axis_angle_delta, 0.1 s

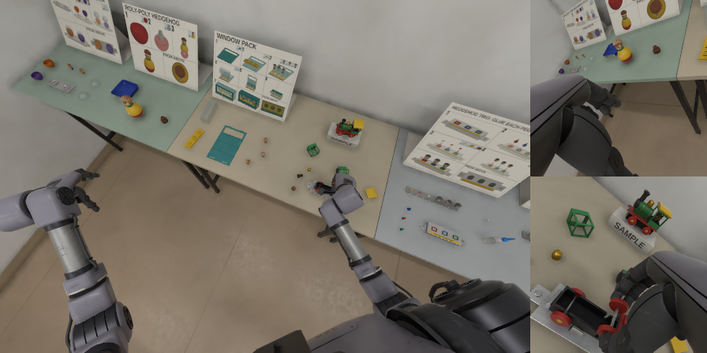R 354 -385 67, 0 0 -100, 72 -70 0, 38, tips 15 19 124, 23 73 125, 5 73 125, -12 43 55, -28 40 51. L 593 425 250, 0 0 -100, -100 0 0, 96, tips 15 12 123, 26 -105 124, 5 -106 125, -16 -106 122, -40 -102 103. Base. Camera 212 -20 882, 34 -13 -93, -36 -93 0

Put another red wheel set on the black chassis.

right position: 0.0 0.0 -0.3; gripper: 2.3; thumb: 0.3 2.6 -0.7; index: -0.1 -1.3 -0.3; middle: 0.0 -1.3 -0.4; ring: 0.0 0.0 0.0; little: 0.0 0.0 0.0
left position: 0.0 0.0 0.0
base: 0.0 0.0 0.0
